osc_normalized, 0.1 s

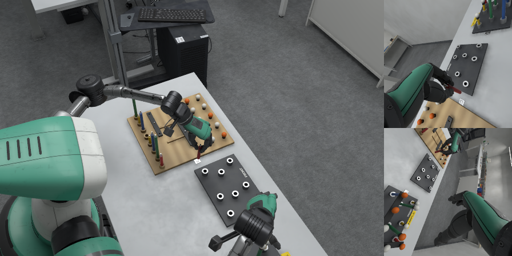R 541 -309 329, 46 -27 -84, 31 94 -14, 96, tips 15 -12 123, 21 106 124, 4 106 125, -13 107 122, -28 104 102. L 558 109 136, -1 0 -100, -76 65 1, 2, tips 15 -38 124, 24 -56 126, 6 -55 125, -10 -42 56, -22 -41 51. Base. Camera 180 -571 1211, 29 56 -78, 89 -45 1

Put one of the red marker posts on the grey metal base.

[0.000, 0.000, 0.000, 0.000, 0.000, 0.000, -1.00, 0.000, 0.000, 0.000, 0.000, 0.000, 0.000, 0.000, 0.000, 0.000, 0.000, 0.000, 0.000, 0.000, 0.000, 0.000, 0.072, -0.130, -0.009, 0.001, -0.003, 0.026, 1.00, 0.000, 0.000, 0.000, 0.000, 0.000, 0.000, 0.000, 0.000, 0.000, 0.000, 0.000, 0.000, 0.000, 0.000, 0.000, 0.000, 0.000, 0.000]
